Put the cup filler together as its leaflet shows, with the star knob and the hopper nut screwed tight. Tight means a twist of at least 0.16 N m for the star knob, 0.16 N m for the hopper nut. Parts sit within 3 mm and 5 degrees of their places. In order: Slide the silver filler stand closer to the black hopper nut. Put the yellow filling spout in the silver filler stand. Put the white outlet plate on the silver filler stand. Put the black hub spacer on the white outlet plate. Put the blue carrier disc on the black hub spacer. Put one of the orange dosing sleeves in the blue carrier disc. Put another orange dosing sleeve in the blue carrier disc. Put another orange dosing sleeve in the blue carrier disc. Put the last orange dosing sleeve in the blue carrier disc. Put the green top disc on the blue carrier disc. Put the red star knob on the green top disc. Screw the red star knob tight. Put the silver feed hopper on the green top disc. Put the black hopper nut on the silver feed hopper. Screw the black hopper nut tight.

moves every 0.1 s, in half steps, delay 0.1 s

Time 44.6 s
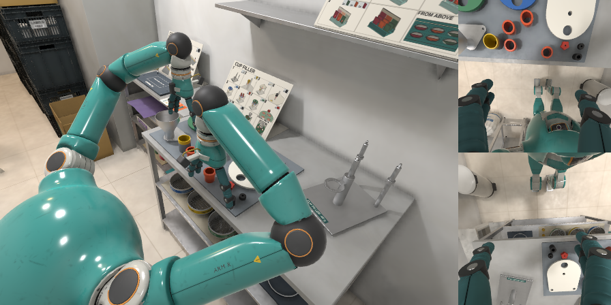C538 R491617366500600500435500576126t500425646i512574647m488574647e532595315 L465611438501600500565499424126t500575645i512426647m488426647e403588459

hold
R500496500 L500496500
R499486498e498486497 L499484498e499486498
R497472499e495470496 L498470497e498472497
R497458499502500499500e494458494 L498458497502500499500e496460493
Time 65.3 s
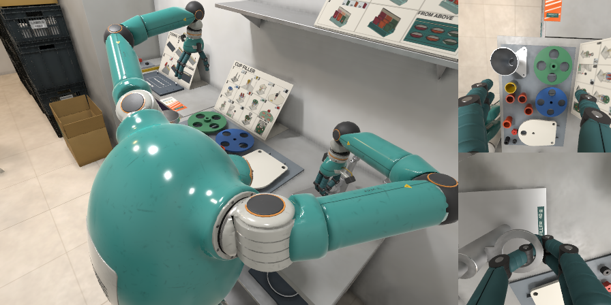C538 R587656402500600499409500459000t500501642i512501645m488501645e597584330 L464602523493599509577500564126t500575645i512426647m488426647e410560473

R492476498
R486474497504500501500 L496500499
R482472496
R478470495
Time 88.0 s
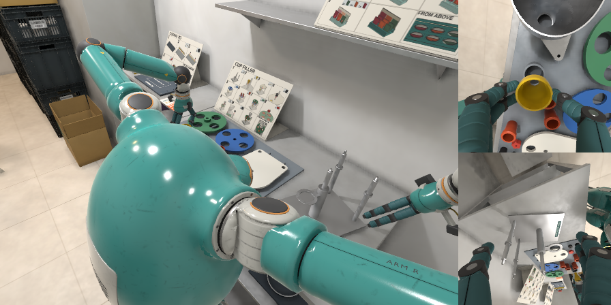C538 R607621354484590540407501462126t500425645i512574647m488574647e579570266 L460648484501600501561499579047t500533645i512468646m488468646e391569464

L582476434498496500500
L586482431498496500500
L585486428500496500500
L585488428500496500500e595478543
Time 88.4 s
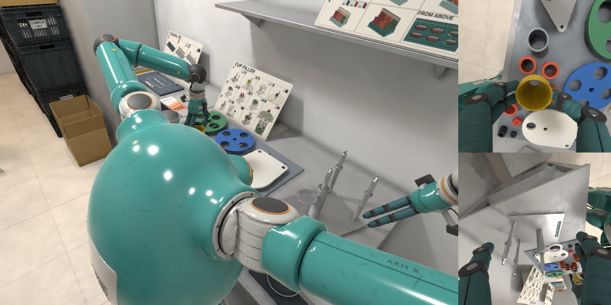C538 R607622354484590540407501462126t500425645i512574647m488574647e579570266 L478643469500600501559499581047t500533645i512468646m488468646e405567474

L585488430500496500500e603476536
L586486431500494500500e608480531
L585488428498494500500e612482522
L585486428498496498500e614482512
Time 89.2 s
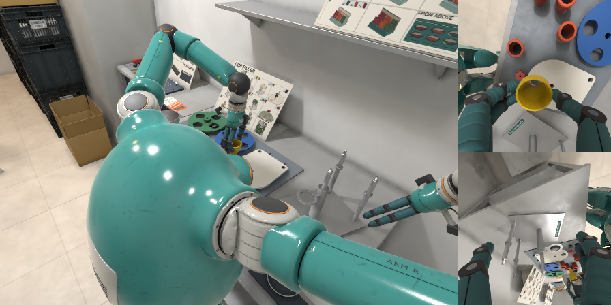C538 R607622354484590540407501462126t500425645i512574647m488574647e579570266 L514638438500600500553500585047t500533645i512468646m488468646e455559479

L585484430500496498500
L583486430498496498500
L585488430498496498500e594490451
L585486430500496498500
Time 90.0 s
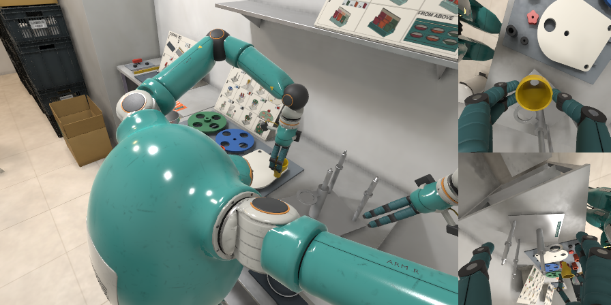C538 R607622354484590540407501462126t500425645i512574647m488574647e579570266 L551632407499600500548500588047t500533645i512468646m488468646e497557455

L583488430498496498500
L577494437500496498500
L555512454
L532526474500498498500
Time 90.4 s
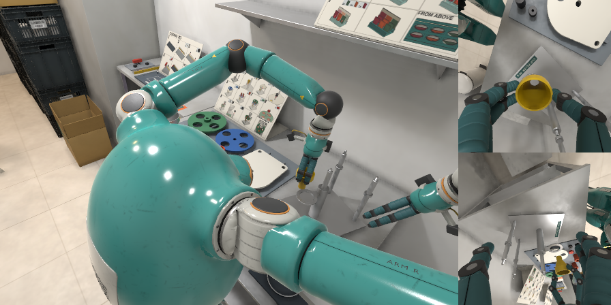C538 R607622354484590540407501462126t500425645i512574647m488574647e579570266 L567631394500600500545500589047t500533645i512468646m488468646e509560440

L512522490
L502508498
hold
hold
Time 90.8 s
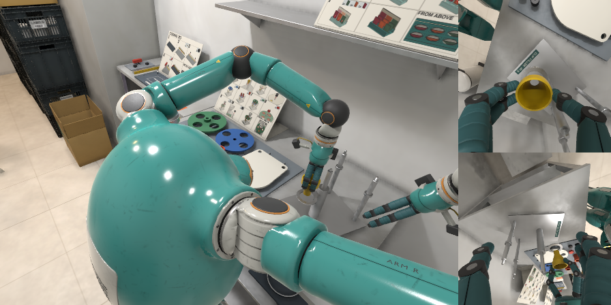C538 R607622354484590540407501462126t500425645i512574647m488574647e579570266 L568634392501600500545499589047t500533645i512468646m488468646e510562438

hold
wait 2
L502508500500500502500
L504516499
L504522499500500502500
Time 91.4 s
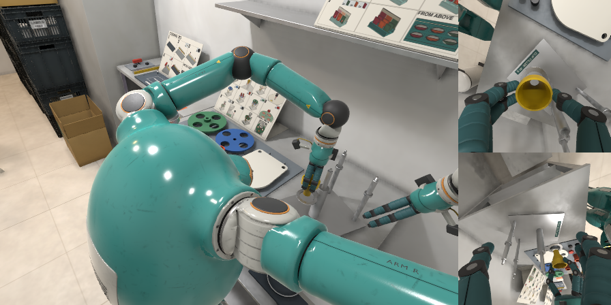C538 R607622354484590540407501462126t500425645i512574647m488574647e579570266 L568635393500600500545500589047t500533645i512468646m488468646e511563438

L504520499
L502522500
L500524500
L498524500
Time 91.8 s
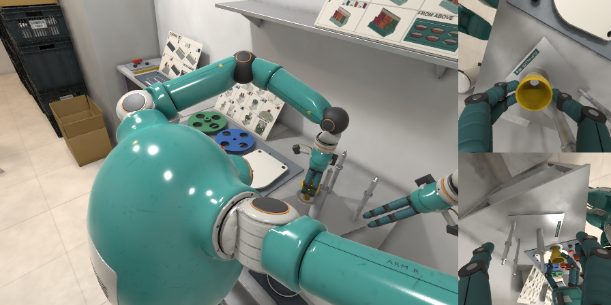C538 R607622354484590540407501462126t500425645i512574647m488574647e579570266 L569641392499600500545500589047t500533645i512468646m488468646e512566437

L500524500
L500524500
L500526498
L500526500
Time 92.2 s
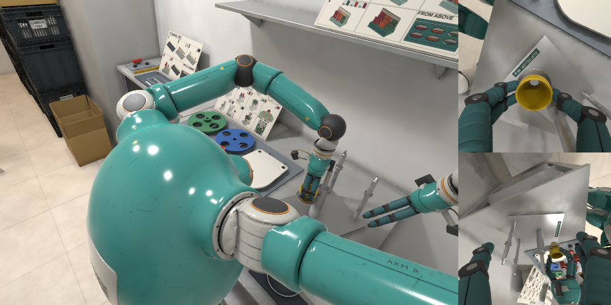C538 R607622354484590540407501462126t500425645i512574647m488574647e579570266 L569645392500600500545500589047t500533645i512468646m488468646e513568437

L500522500
L500512500
hold
hold
Lt500488498i500509499m500509499
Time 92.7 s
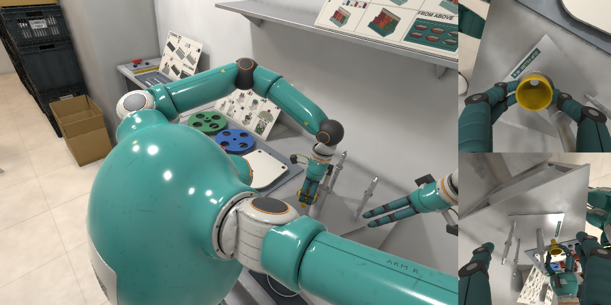C538 R607622354484590540407501462126t500425645i512574647m488574647e579570266 L569649392499600500545501589047t500533645i512469646m488468646e513571437

L500504500t500496500i500503500m500503500
Lt500501500i500499500m500499500
Lt500502500i500498500m500498500
Lt500502499i500496500m500496500
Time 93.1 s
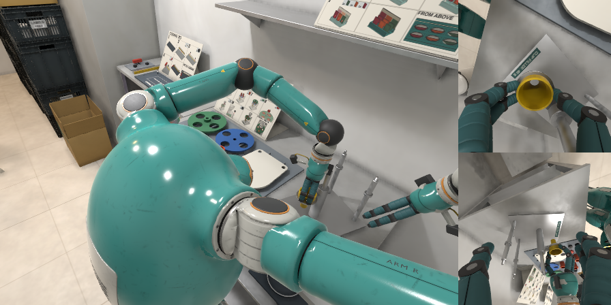C538 R607622354484590540407501462126t500425645i512574647m488574647e579570266 L569649392499600500545501589050t500535646i512469646m488468646e513571437

Lt500503499i500495500m500495500
Lt500506500i500490501m500491501
Li500489501m500490501
Li500489501m500495500
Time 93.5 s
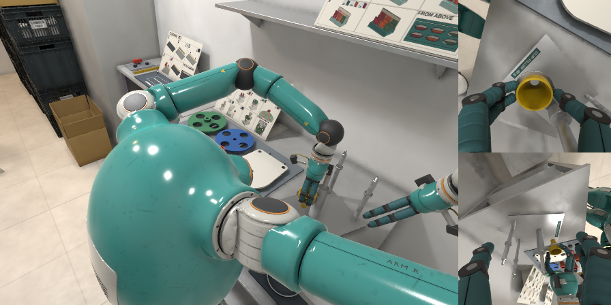C538 R607622354484590540407501462126t500425645i512574647m488574647e579570266 L569649392499600500545501589063t500540645i512461647m488460647e513571437

L500500500500500500500t500501500i500497500m500499500
Li500501500
hold
Li500502500
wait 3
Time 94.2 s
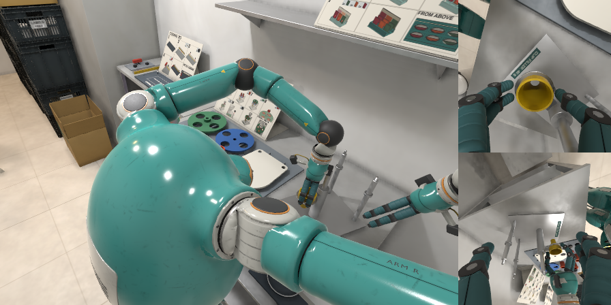C538 R607622354484590540407501462126t500425645i512574647m488574647e579570266 L569649392499600500545501589065t500541646i512459647m488459647e513571437

hold
L500502500
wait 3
R491486512498498500500t500509500i500492500m500491500 L500476502t500509500i500492500m500492500
R480476528495496497500t500512500i500488500m500488500 L496452507500502500500t500517500i500484500m500483500
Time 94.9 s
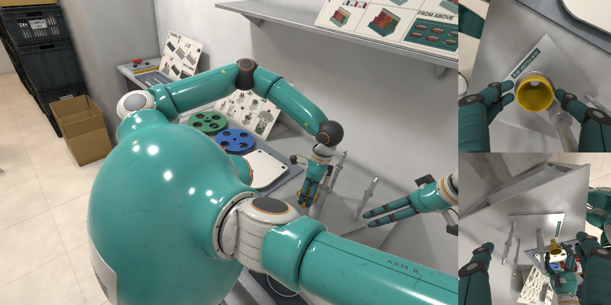C538 R606621355484590540408501462126t500426646i512572647m488572647e579570267 L569648392499600500545501589067t500543646i512458647m488458647e513570438

R460494553491494494500t500511500i500489500m500489500 L484440527500508500500t500519500i500482500m500482500
R445522574490492492500t500503501i500499501m500499501 L469448551500512500500
R437534585491490492500t500514502i500490502m500490502 L456476572500512500500
R437534585491490492500t500500499i500497500m500497500 L449508583500514500500
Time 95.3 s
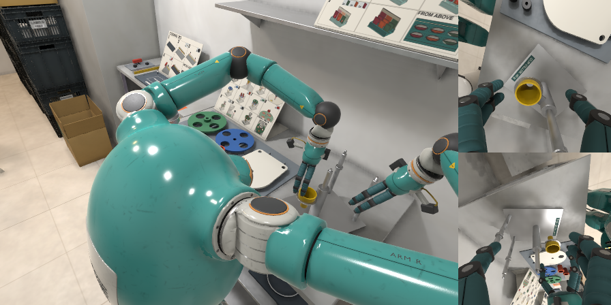C538 R598622367487593533410502457111t500436646i512564647m488564647e585572273 L565638400500600500550500587102t500560646i512442647m488441647e508564443

R437536583491490492500t500500499i500499499m500499499 L447526587500516502500
R437536585491488492500t500497499i500502499m500502499e540516599 L447528587500516500500
R439536583491488494500t500516501i500489501m500489501e533514605 L445528584500514500500
R437536583491490494500t500501499i500500499m500500499 L445530584500514502500
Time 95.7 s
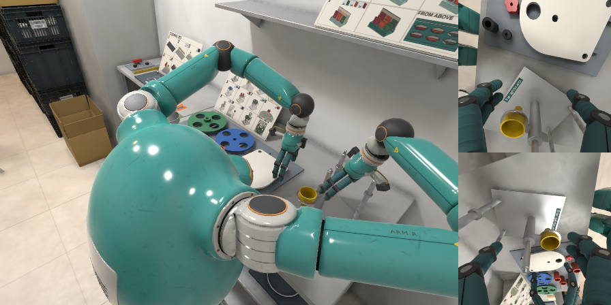C538 R583631387490596525414504448100t500441647i512559648m488559648e596577298 L552644421500600500561500580104t500561646i512441647m488441647e493565463

R437536583491490492500t500510500i500492500m500492500 L447530587500514500500
R437536585491490492500t500491499i500506499m500506499 L445530586500514500500e432510549
R437536583491490494500t500494499 L447528585500514500500e432508543
R437536583489488494500 L447530587500514500500e430512540
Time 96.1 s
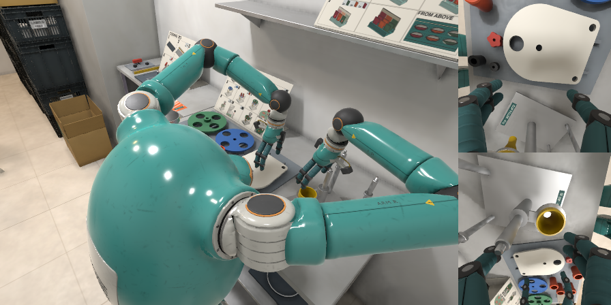C538 R569639405493598517419504442098t500442646i512557647m488557647e598581324 L540650440500600500569500573104t500561646i512441647m488441647e478568474

R437536583491488494500 L445530586500514500500
R438538581491490494500 L445528586500514500500
R443544576491490494500 L447526585502516500500
R451554565491490494500 L447530585502516500500
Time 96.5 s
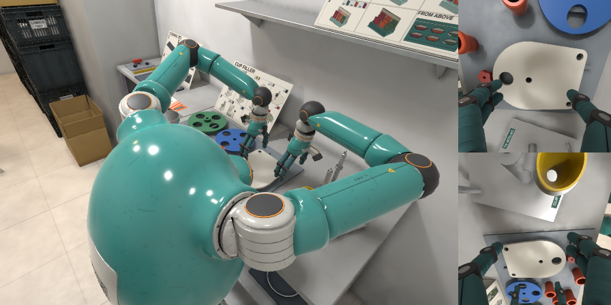C538 R556648422496600509424503435103t500439645i512560647m488560647e591585350 L528656459501600500577500564104t500561646i512441647m488441647e462571481

R463566549491492496500 L447532583500514502500
R474572533491494496500 L453534576500512500500
R486568519493496496500 L469538551500508500500
R494556509495496497500 L484538525500504500500
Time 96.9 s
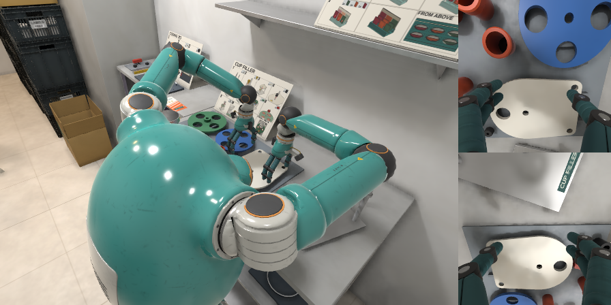C538 R550662431499600501427500431103t500439645i512560647m488560647e583593363 L519664474500600499582500557104t500561646i512441647m488441647e451576484

R500532502 L496524507e502504500
R500512500
hold
hold
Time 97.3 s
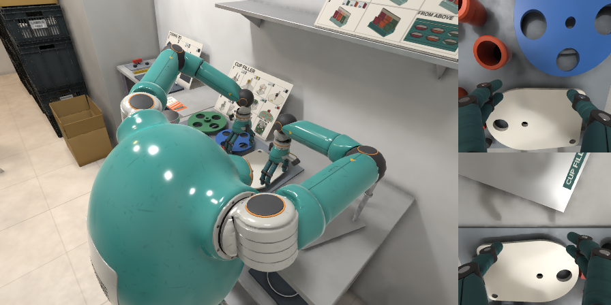C538 R550667431500600500428500431103t500439645i512560647m488560647e582595365 L518667475500600500582500557104t500561646i512441647m488441647e451576485

hold
hold
hold
R507510508500496500500 L500512500
R516520514500492500500 L502526502
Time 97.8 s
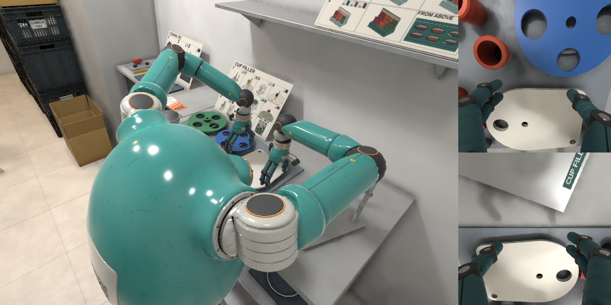C538 R550667431500600500429500430103t500439645i512560647m488560647e582596365 L518668475500600500582500557104t500561646i512441647m488441647e451577485

R517530516500492500500 L502536502
R515534516500492500500 L502534502
R508534510 L500532500
R505530505500498498500 L500528500
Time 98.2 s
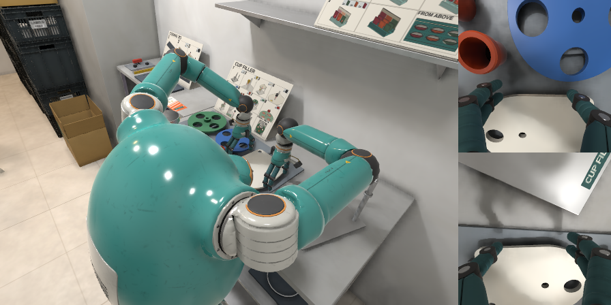C538 R553674434500600500433499426103t500439645i512560647m488560647e580600366 L518675476500600500582500557104t500561646i512441647m488441647e454581485

R502528502 L500524500
R498524502 L502522498
R495514503 L505514495
R494504509 L508504491
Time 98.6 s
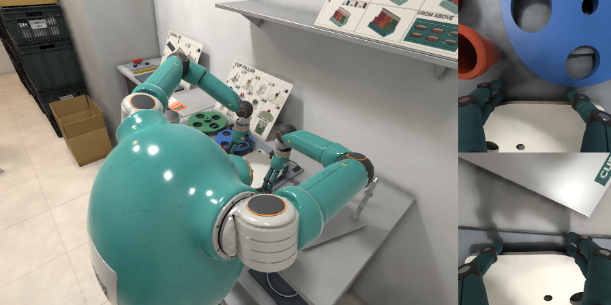C538 R553679435500600500433500426103t500439645i512560647m488560647e579603367 L519679475500600500582500557104t500561646i512440647m488440647e455584485

R492500510 L508500490
R489500512t500499500 L511500488
L511500488t500499500
R488498510m500499500
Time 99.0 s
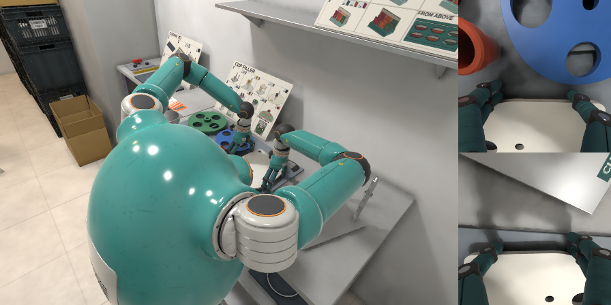C538 R553679436501600499433500426103t500440645i512560647m488561647e578603368 L519679475499600501582500557104t500561646i512440647m488440646e456584485

Rt500498500m500498500
hold
R490496510t500497500m500498500 L509498488
R490482508m500498500 L509484488
R490462508 L508464490
R492434509m500498500 L510434490
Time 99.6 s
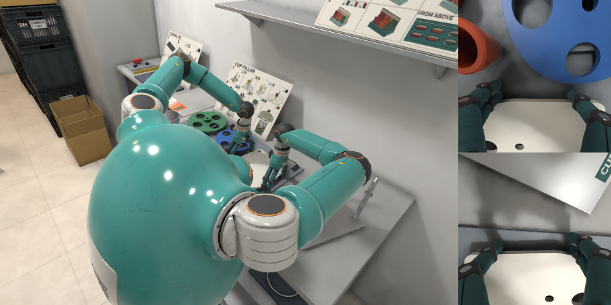C538 R553676436501600499433500426104t500439646i512560647m488561646e579601368 L519677475499600500582500558104t500561646i512440647m488440646e455582485

R490414508m500498500 L508414490
R490400508 L508402490e486448491
R490396508 L508398490
R490394508 L508394490t500501500
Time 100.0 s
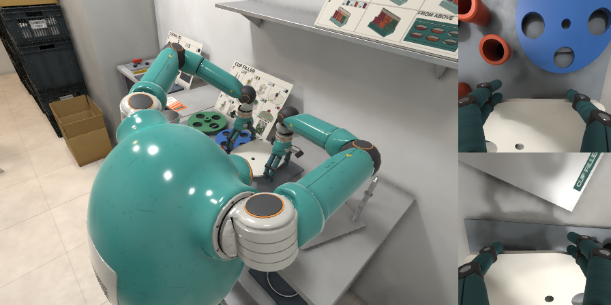C538 R553657436502600499433501426104t500439646i512560647m488560646e580590367 L519657475500600500582500558104t500561646i512440647m488440646e450572483

R491396506t500497499 L509396488
R495396503m500498501 L516398485
R503402495502502502500 L523404478500504498500
R515418479502504502500 L538418465500506500500m500501501
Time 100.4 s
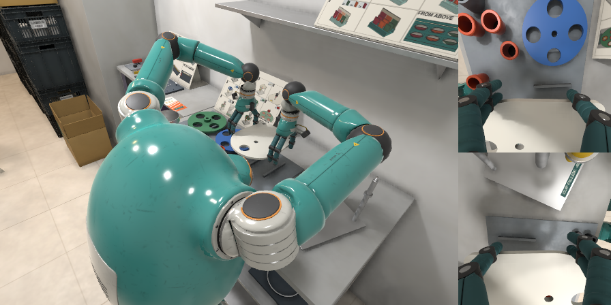C538 R554636434501600499432500426104t500439646i512560647m488560647e581579365 L521637474500600501582500557104t500561646i512440647m488440646e448564481

R526438465502506502500m500498500 L553438454498508500500e550470484
R534458456502508502500t500498499e529474451 L563460446498510500500m500502500e561476482
R537474453502510502500e530480445 L567474443498512498500t500501499
R537482453502510502500 L566480442498512498500
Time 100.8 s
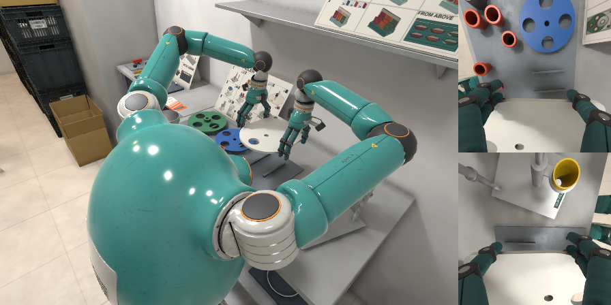C538 R562627424501600499428500430104t500439645i512560647m488560647e587573354 L532628465499600501585500552104t500561646i512440647m488440647e459560478

R537488453502508502500 L566488442498510498500
R537488453502508500500 L566490442498510498500
R537488453502510500500 L566488441498512498500
R536490455502510502500t500499500 L566488441498512498500
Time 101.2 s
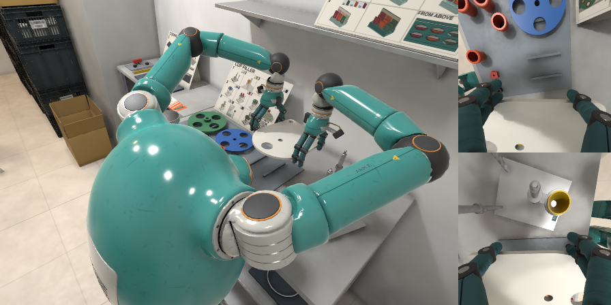C538 R572626412501600500423500436104t500438645i512560647m488559647e593573341 L544626455499600500589500546104t500561645i512440647m488440646e473560474

R536488455502508502500 L564488442498510498500
R538488455502508502500m500499500 L564490440498510498500
R538490455502508500500 L564488440498510498500t500500501
R536490455502508500500t500499500 L564490440498510498500
